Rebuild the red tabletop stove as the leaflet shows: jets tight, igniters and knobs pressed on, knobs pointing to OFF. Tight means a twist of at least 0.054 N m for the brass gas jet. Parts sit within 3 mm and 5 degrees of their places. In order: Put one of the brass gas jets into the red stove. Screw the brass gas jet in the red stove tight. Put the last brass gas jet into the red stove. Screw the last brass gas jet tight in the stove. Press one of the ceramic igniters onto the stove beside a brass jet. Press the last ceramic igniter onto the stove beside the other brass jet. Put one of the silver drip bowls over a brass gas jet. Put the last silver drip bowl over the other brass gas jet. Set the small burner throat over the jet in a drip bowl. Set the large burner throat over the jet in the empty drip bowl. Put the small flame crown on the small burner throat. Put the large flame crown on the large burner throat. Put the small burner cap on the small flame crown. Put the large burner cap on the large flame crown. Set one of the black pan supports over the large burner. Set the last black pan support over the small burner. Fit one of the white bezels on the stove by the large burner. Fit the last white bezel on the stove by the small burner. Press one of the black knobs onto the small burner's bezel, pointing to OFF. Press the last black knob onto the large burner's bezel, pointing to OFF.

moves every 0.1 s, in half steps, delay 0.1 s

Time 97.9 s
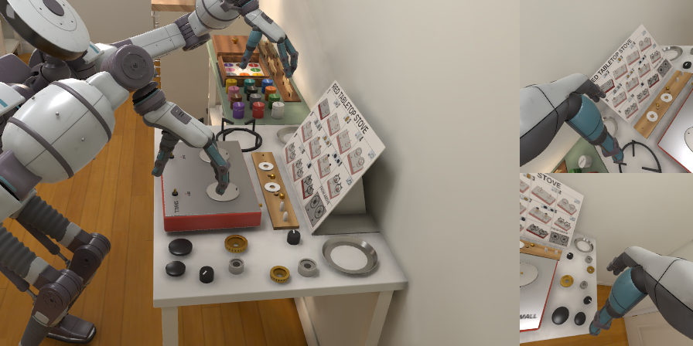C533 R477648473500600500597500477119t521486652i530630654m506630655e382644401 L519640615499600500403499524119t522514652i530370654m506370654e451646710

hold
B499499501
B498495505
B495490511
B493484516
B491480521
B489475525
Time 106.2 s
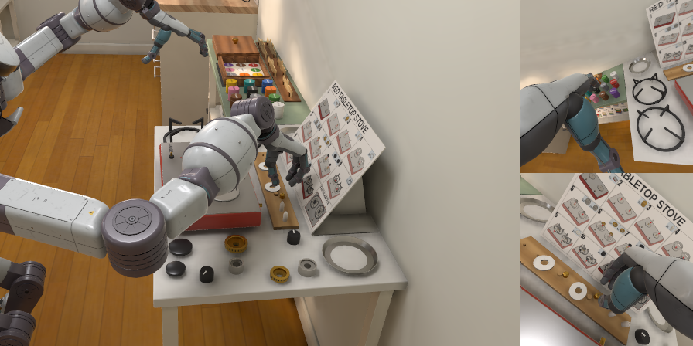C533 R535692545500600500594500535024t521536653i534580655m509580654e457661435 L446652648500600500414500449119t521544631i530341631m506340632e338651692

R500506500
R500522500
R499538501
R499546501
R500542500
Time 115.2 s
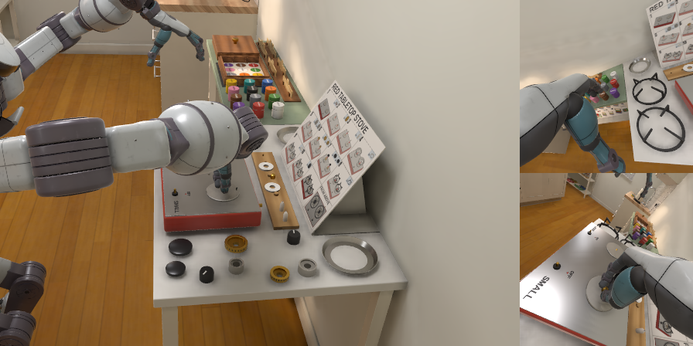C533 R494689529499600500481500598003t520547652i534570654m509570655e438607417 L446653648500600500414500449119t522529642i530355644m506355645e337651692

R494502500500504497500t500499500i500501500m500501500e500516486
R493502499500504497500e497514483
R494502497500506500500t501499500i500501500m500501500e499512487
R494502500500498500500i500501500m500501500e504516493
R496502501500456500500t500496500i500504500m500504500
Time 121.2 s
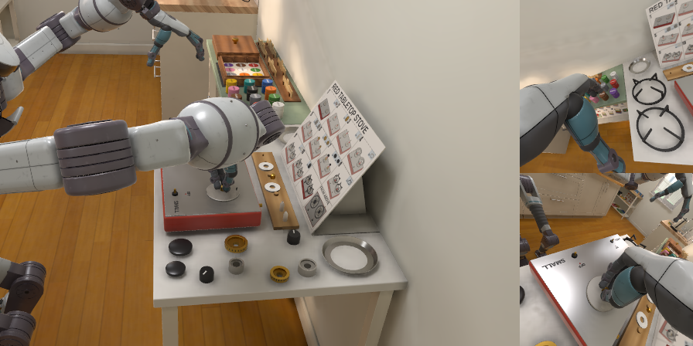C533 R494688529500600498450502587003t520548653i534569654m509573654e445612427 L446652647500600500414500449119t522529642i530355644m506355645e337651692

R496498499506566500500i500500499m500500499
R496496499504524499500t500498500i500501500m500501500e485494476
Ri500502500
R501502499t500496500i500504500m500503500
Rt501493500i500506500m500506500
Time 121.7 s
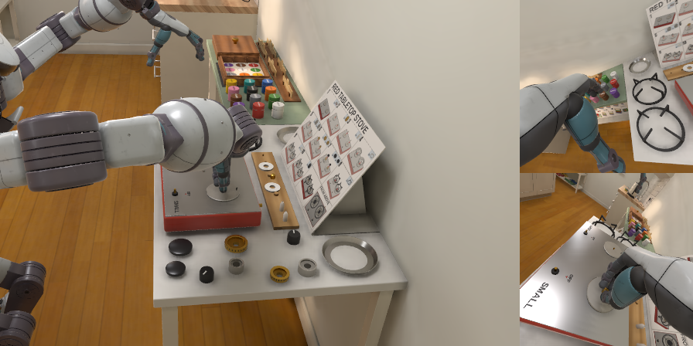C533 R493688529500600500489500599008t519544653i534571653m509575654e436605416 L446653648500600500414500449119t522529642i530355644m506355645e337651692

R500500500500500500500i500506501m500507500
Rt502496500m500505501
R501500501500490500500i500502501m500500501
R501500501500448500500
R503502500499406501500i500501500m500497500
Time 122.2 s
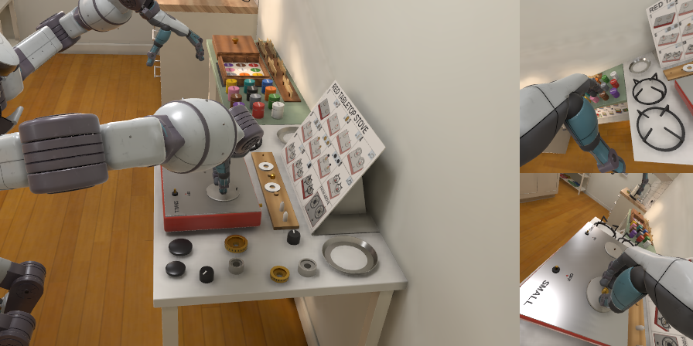C533 R493687529501600500473500596019t521539653i534577655m509580654e439608418 L446652647501600500414500449119t522529642i530355644m506355645e337651692

R506504500499384501500m500498500
R504502504499378501500e557542607
R500500506499376501500
R500500506496376501500 L497498500500500500500
R501500504496378501500e529510615
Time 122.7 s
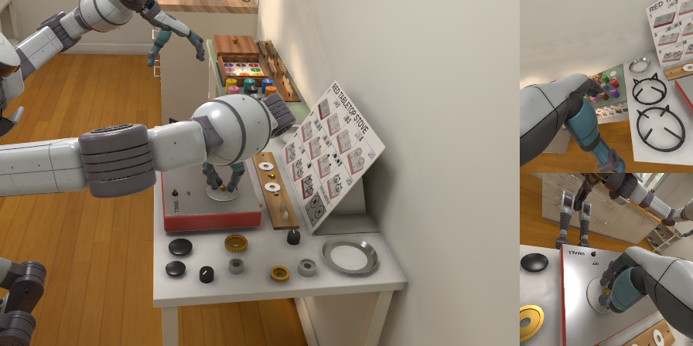C533 R494688530501600502402500520019t521538653i534577655m509578654e453620442 L446652648500600500414500449119t522529642i530355644m506355645e338651692

R501500504494378500500 L500500500
R499500504496378499500e508488579
R499498504496376499500e499478559
R497496503496376499500e491464540
R497498503496376499500e487460515
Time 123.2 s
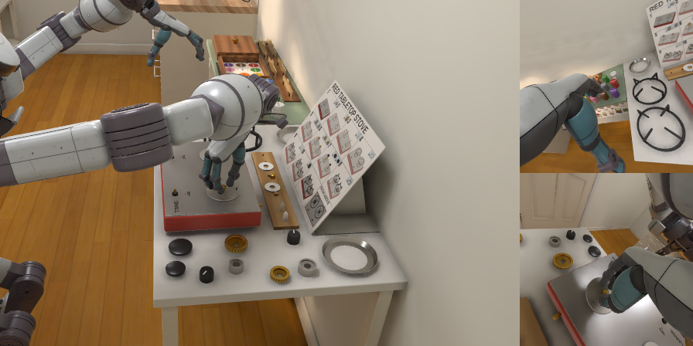C533 R494688530499600502431501428019t521538653i534577655m509578654e455619458 L446653648500600500414500449119t522529642i530355644m506355645e338651692

R499498501497378497500
R499498501499378496500e483466466
R497500500500378497500
R497498500500376497500e477474425
R496498499500376497500
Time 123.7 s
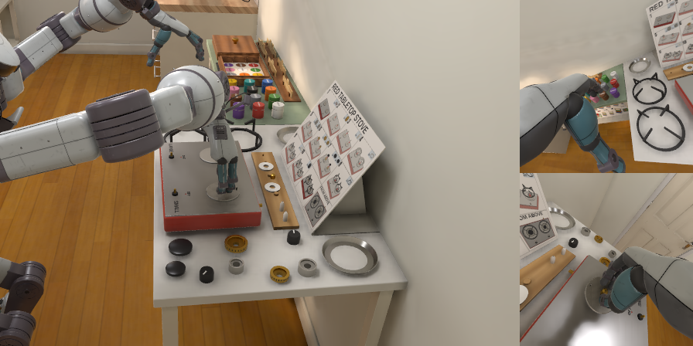C533 R493689530499600501534501406019t521538653i534577655m509578654e451611453 L446652648500600500414500449119t522529642i530355644m506355645e338651692

R496498499501376499500
R496498499501378499500e467510375
R497500497501380499500
R497500497504386499500e462538375
R499502496506394500500
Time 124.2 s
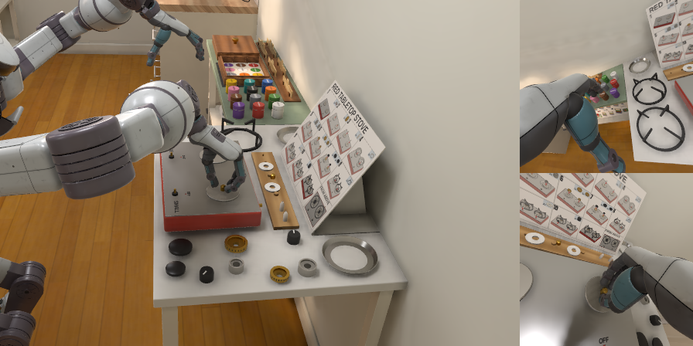C533 R492689530499600498600501499019t521538653i534577655m509578654e442613419 L446652648500600500414500449119t522529642i530355644m506355645e337651692

R500500497504406499500t500502500i500497500m500497500e466542405
R500500497504416499500t500503500i500495500m500495500
R499500499503424500500i500495500m500495500
R501500499504436501500t500503501i500495500m500495500
Rt500503501i499500500m500500499
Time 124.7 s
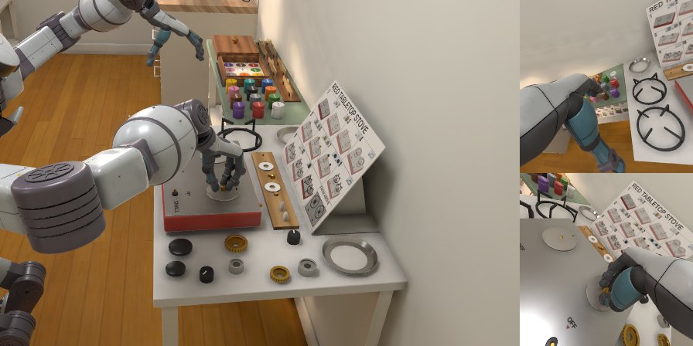C533 R493689530500600499574500567011t521541653i534573655m509573655e436623403 L446652648500600500414500449119t522529642i530355644m506355645e337651692

R500500500503496500500t500504500i500501500m500501500
R499500501501510501500t500506500
R500500500500520500500t500506500
R500500500500546500500t500505500e515520513
R499500501500568500500t500503498i500497499m500498499e532548527
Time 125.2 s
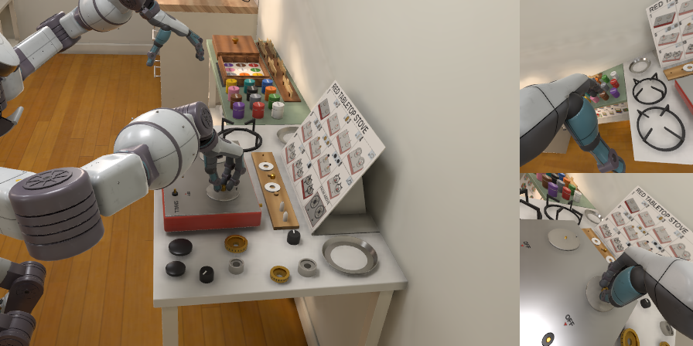C533 R492689529500600500583500556006t522547654i534574655m509574655e437625404 L446652648500600500414500449119t522529642i530355644m506355645e338651692

R500502503500582500500t501507497i499494498m500495498e539536546
R501500504499592499500t502511495i498492497m500493497
R501500504499602499500i498494498
R503498503497606500500m500497499e540458609
R503500503496608499500e537454623
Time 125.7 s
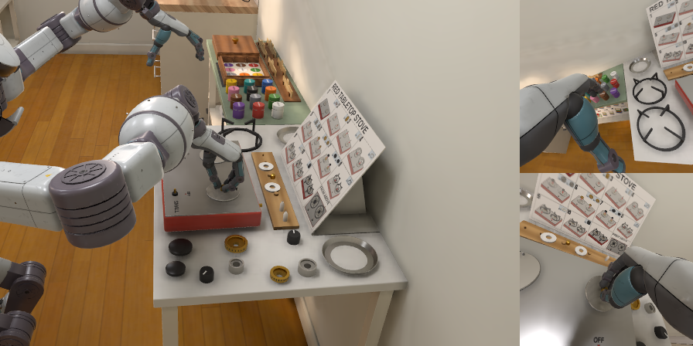C533 R492689530499600502599501483003t521548652i533572654m509570653e446628416 L446652648500600500414500449119t522529642i530355644m506355645e338651692

R504500501494614500500i499494498e530452625
R504502501496618501500t501509498i499496499m499500500e514430632
R504502499496620501500e502422627
R504502496494620500500t502507498i500497499m500501500e496436619
R504502496496622501500e503476595
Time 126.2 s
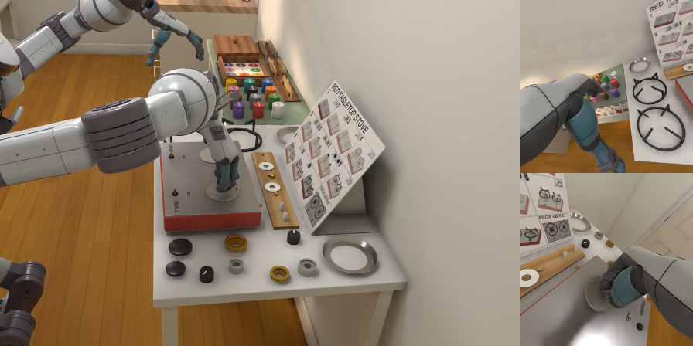C533 R493689531500600502524502403003t521547653i533571654m508570653e451610452 L446652648500600500414500449119t522529642i530355644m506355645e338651692

R504502493496622501500
R504504493497622503500t501505499i499499500e515528538
R501504493497620503500e513528519
R501504493499620501500
R501504493500620503500e506524469
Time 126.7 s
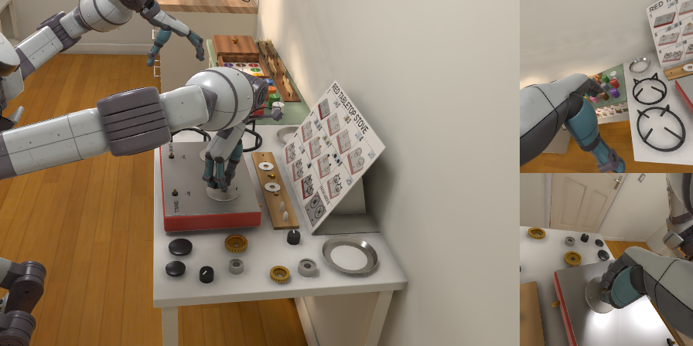C533 R493688531501600500431501427005t520545653i533570654m509571653e453613461 L446653648500600500414500449119t522529642i530355644m506355645e338651692

R500506494501616501500
R499506493501610501500
R499504493503610503500
R497504494503614503500
R497506494504618501500t503506498
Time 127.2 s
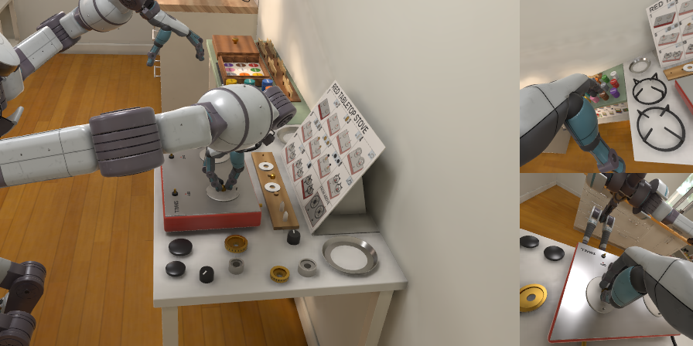C533 R494688530501600499403501523004t520546653i533570654m509572653e453616448 L446653648500600500414500449119t522529642i530355644m506355645e337651692

R496504496503622500500e454476382
R494504494503622500500t502503499e442458389
R494504497504620499500t500499501m500499500e432440405
R494504497504598499500i500500499
R496508499506552500500t500499500i500501500m500500499
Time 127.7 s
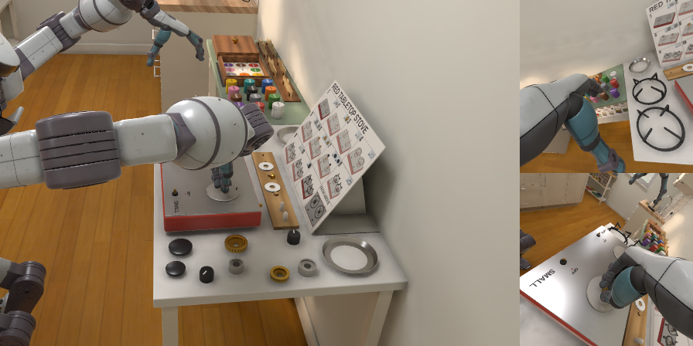C533 R493689530500600498475502597005t520546653i533570654m509573654e440607422 L446652648500600500414500449119t522529642i530355644m506355645e337651692

R499510499t500499499i500502500m500500499e492506477
R501510499503502500500t500499500i500502501m500501500
Rt500495500i500505500m500504500
R499502499t501492500i500505500m500506500
Rt501491500i500505500m500507501
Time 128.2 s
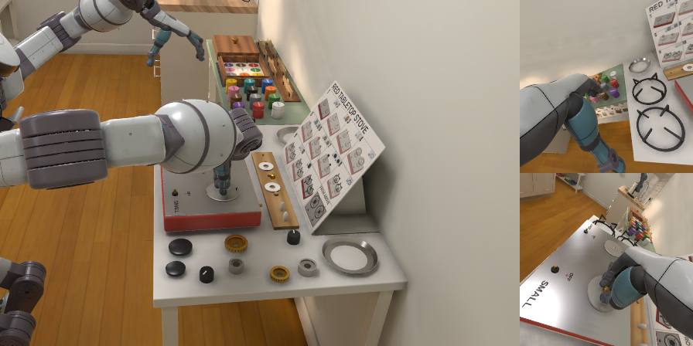C533 R493690529500600500489500599014t520542653i533575654m509577653e436604417 L446652647500600500414500449119t522529642i530355644m506355645e338651692

Rt502493500m500504501
R503500500500478500500t501495500i501501501m500500501
R503496500500434500500t501497500m500497500
R503496500500398500500t500501500m500497500
R506498503499382501500t500503500e561552594
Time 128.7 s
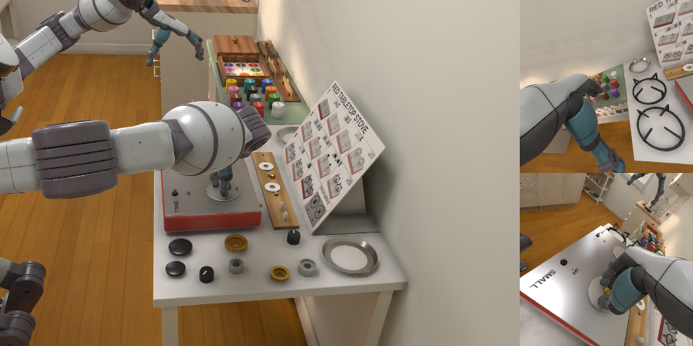C533 R493689529501600501449500586023t522535653i534577655m509579654e443613422 L446652647500600500414500449119t522529642i530355644m506355645e337651692

R504500504499378501500
R501498507497376503500t500502500
R500500506496376501500e536518619
R501500504496378499500
R500498503496378499500e512494589
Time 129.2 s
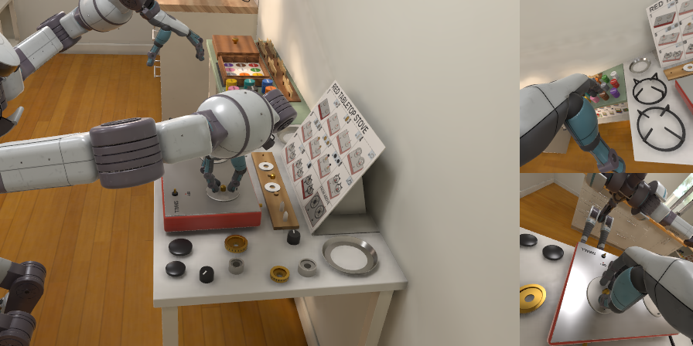C533 R494689530500600502400501491019t522538653i534577655m509578654e454620449 L446652648500600500414500449119t522529642i530355644m506355645e338651692

R499498504494378500500
R499496504496378499500e498478552
R499498504496376499500e491468528
R497496503497376497500
R497496503497378497500e486468480
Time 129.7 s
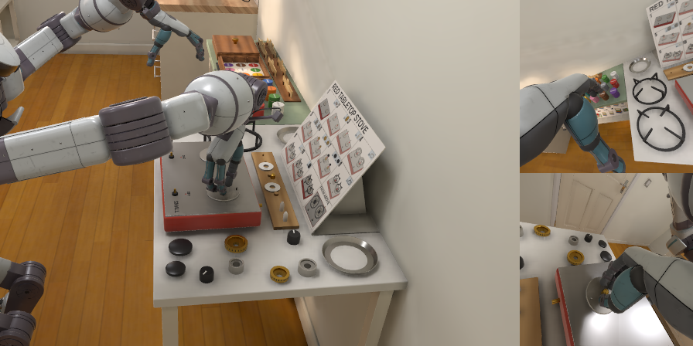C533 R493689531499600501465501406019t522538653i534577655m509578654e454615459 L446652648500600500414500449119t522529642i530355644m506355645e337650692

R497498500499378499500
R497498500499376499500e479468442
R497498500500376497500
R496498499501378499500e471482399
R496498499501378499500
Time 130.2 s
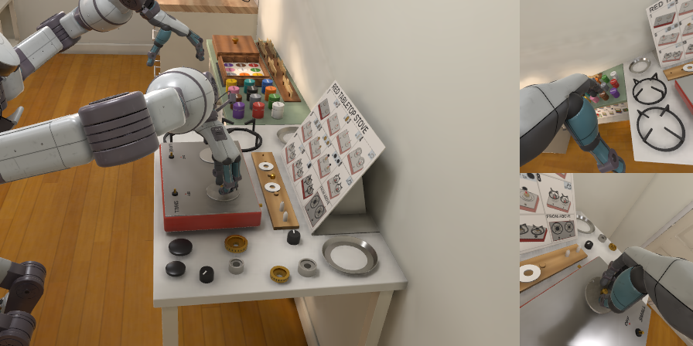C533 R493689530499600499569500427019t522538653i534577655m509578654e449609442 L446652648500600500414500449119t522529642i530355644m506355645e337651692

R497498497503376497500
R497498497504380499500e462532367
R499500496503390500500
R499498499503398500500i500498499
R499500499506408500500t500503500i500494499m500496500e467542412
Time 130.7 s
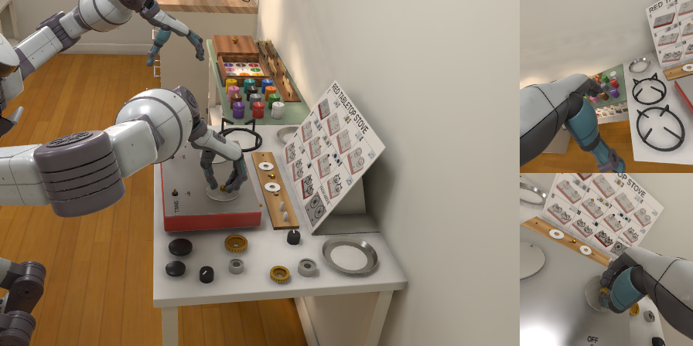C533 R492689530500600498597501523019t522538653i534577655m509578654e440617413 L446652647500600500414500449119t522529642i530355644m506355645e337651692

R500498497506418500500i500495500
R500498497504424501500t500504500i500496500m500495500
R501500499504446501500t500503500i500501500m500495500
R503500500504480501500t499503500m500501500
R500500500503502500500t499503500
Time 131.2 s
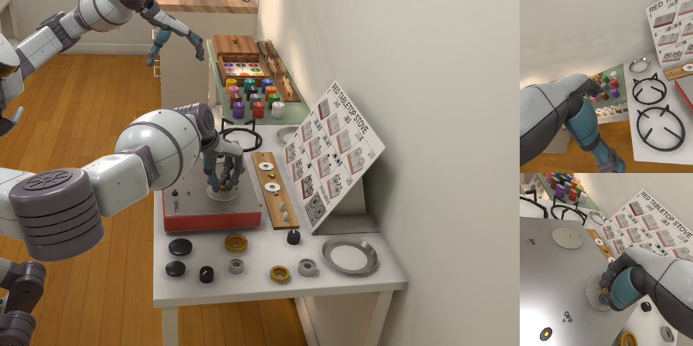C533 R493689529500600500572500569010t522543653i534573654m509573655e436624403 L446652647500600500414500449119t522529642i530355644m506355645e338651692

R499500501501510499500t500503500
R499500501500526500500t500504500e507506507
R500500500500554500500e521528519
R501500501500574500500t500503500e535546533
R501500504500586500500t500503500
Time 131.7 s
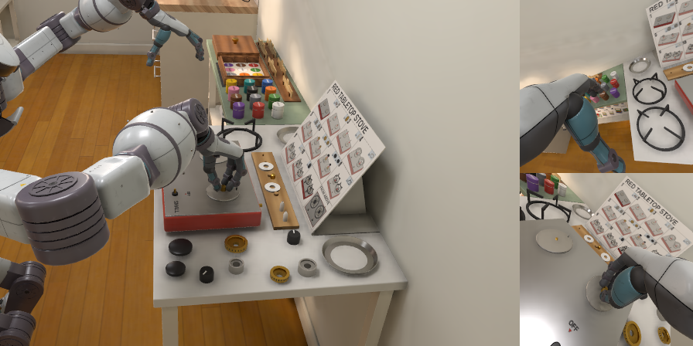C533 R492689529500600500592500540008t521547653i534574654m509575654e440629406 L446652647500600500414500449119t522529642i530355644m506355645e338651692

R501500504500596500500t500502499i499499499m500499499
R500498506499602499500t501507498i499496499m500496499
R500500506496606499500t502512496i499494499m500494498e540458612
R503500503494610500500i499495499e536454625
R503500503494614500500t503512496i499495498e524440630
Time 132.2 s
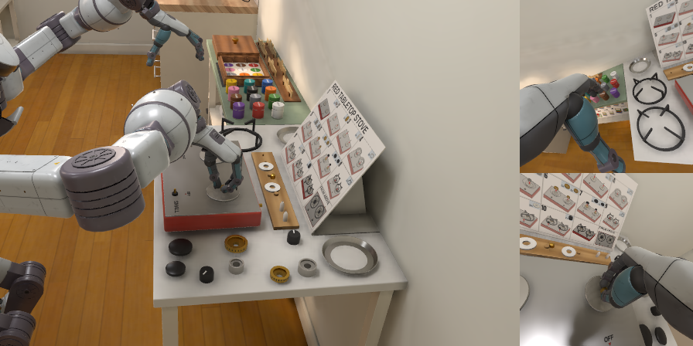C533 R492689530499600502586502450003t519548653i534572654m509570653e450623430 L446652648500600500414500449119t522529642i530355644m506355645e338651692

R504502501496618501500i499495498m500498499e511428634
R506502500494620500500t504511497e500426629
R506502497494622500500t505510497m500499500e499450613
R507502496496622501500t505509497i499496499m500501500e506490584
R506502494499622501500t504505499i499499500m500503502e514518557
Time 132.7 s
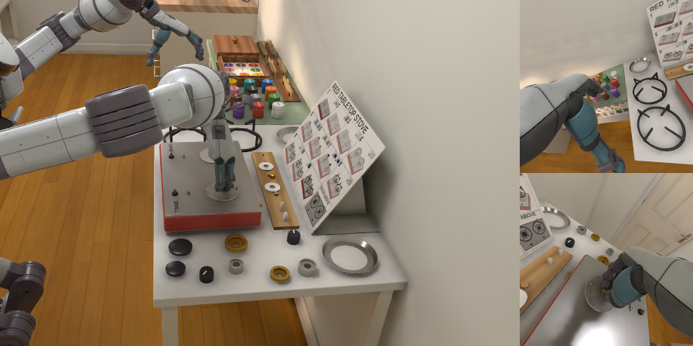C533 R493689531501600501495501400002t519548653i534571654m509569652e452610458 L446653648500600500414500449119t522529642i530355644m506355645e338651692

R504502493499622501500e514528531
R503502492499620501500m500502501e513528510
R503504492500620503500e509524486
R501504493500620503500t503507498e505520465
R499504493500616503500
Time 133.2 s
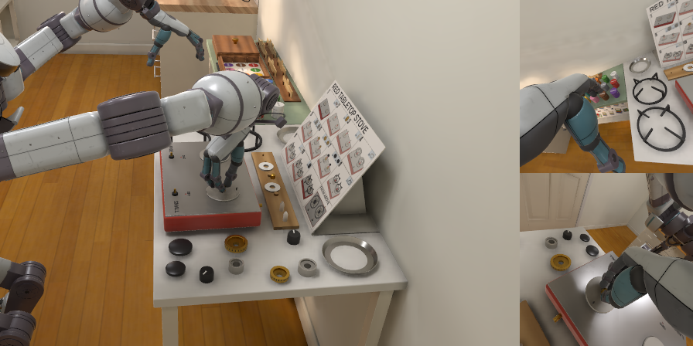C533 R494689531502600500414502450005t519546653i533571654m509572653e454614460 L446653648500600500414500449119t522529642i530355644m506355645e338651692

R499504493500610503500
R499504493503610503500
R497504494504616501500
R494502494503620500500m500499500
R494502494503620500500i500499500
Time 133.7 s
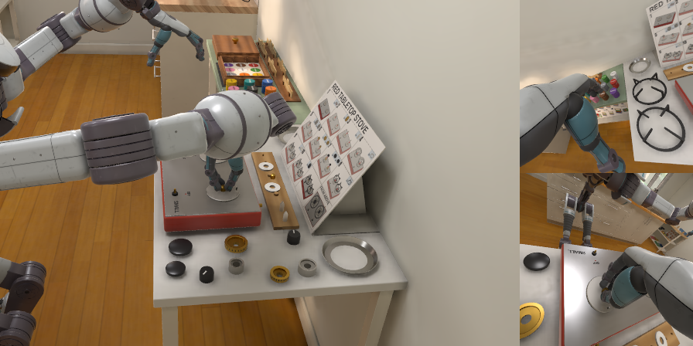C533 R494689530501600498419502559004t519547653i533571654m509572654e449615435 L446652648500600500414500449119t522529642i530355644m506355645e338651692

R494502497504620499500t501502500m500499500e439454392
R494502497506620500500t500499500i500500499m500499500
R494500497506586500500i500501500m500500499
R497498497504538499500t500499500m500501500
R500498500t500498500i500502500e493502484
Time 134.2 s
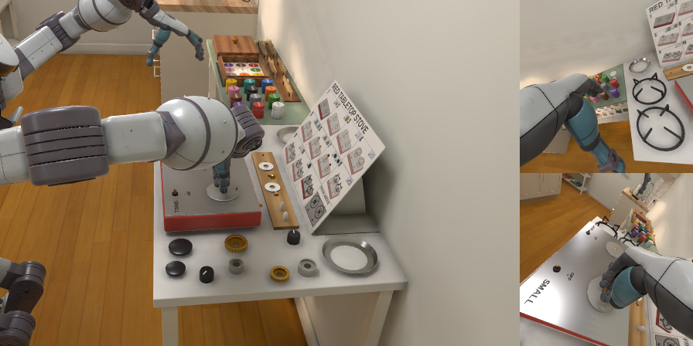C533 R493688529500600499488501599007t519546653i533572654m509575654e436603418 L446652648500600500414500449119t522529642i530355644m506355645e337651692

Rt500497500i500502500m500501500e499508490
Rt500496500i500504500m500504499
Ri500502500m500504499
Rt500498500
Rt501497500i500501500m500501500
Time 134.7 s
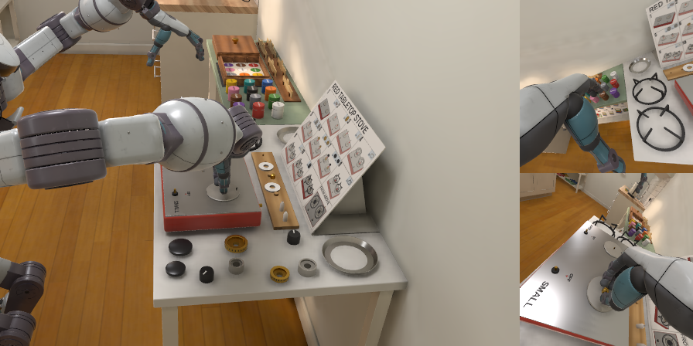C533 R493688529500600500488500599015t519542653i533575654m509578653e436604417 L446652648500600500414500449119t522529642i530355644m506355645e338651692

Rt502497500i500502501m500499501
R501502501i501502501
hold
hold
R500500500500452500500
R503502500500406500500
